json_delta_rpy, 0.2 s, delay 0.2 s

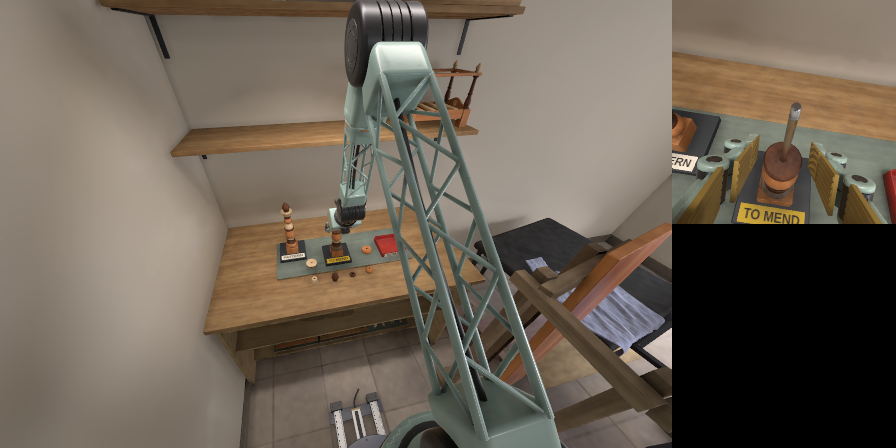R 904 -3 212, 64 0 -77, 0 -100 0, 64. Base. Camera 63 191 934, 76 -17 -63, -22 -98 0

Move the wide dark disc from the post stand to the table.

{"arm": {"grip": 0.23}}
